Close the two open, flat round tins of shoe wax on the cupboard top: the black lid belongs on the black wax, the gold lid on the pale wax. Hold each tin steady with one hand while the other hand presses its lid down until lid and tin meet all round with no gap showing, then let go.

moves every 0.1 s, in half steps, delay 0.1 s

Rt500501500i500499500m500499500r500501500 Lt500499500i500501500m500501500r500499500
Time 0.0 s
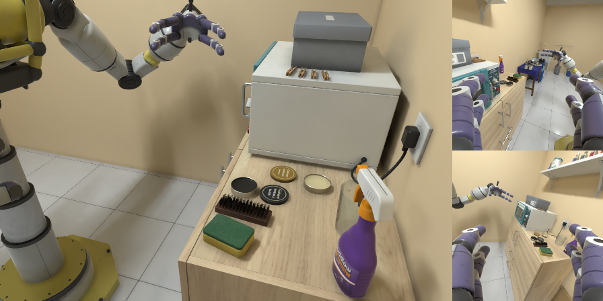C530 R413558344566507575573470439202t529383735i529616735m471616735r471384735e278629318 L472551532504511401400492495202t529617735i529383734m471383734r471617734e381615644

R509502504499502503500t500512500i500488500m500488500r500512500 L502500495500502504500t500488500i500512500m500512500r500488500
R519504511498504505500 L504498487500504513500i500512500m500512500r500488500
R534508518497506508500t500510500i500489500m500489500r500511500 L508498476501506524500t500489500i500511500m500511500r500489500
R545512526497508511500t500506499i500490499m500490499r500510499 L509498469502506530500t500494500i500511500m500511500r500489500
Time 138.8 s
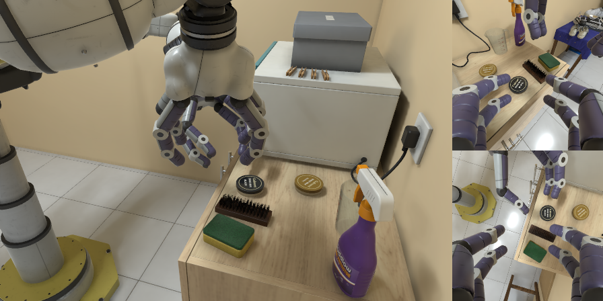C530 R497577390500596528600500501110t529432734i529567734m471568735r471432734e385521336 L504598425538558428412500453085t529555734i529445734m471445735r471555734e466551602

hold
hold
L499500498
hold
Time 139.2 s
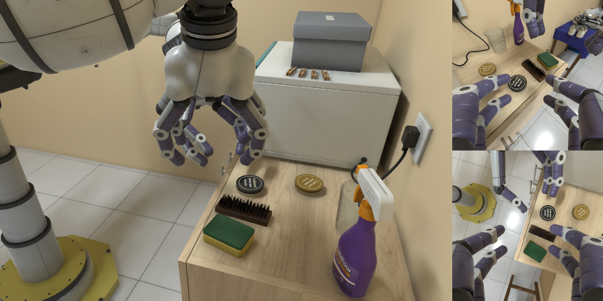C530 R497577390500596528600500501110t529432734i529567734m471568735r471432734e385521336 L503598425538559428411500454085t529555734i529445734m471445735r471555734e465551603

hold
hold
hold
hold
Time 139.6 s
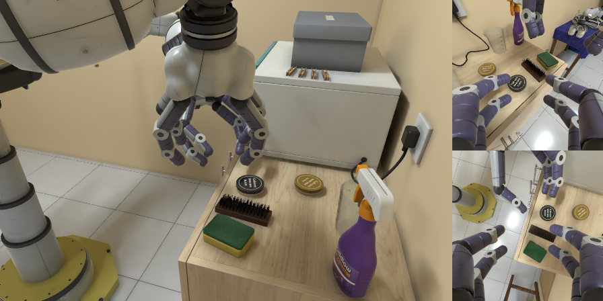C530 R497577390500596528600500501110t529432734i529567734m471568735r471432734e386521336 L503598425537559428411500454085t529555734i529445734m471445735r471555734e465551603

hold
hold
hold
hold
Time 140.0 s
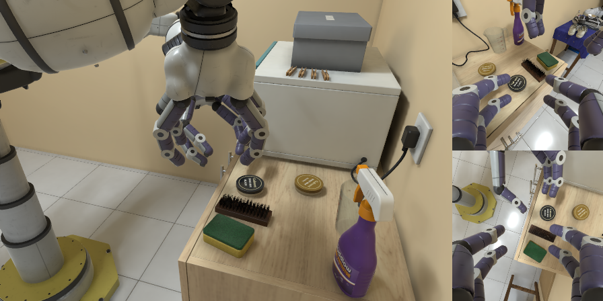C530 R497577390500596528600500501110t529432734i529567734m471568735r471432734e386521336 L503598425537559428411500454085t529555734i529445734m471445735r471555734e465551603

done
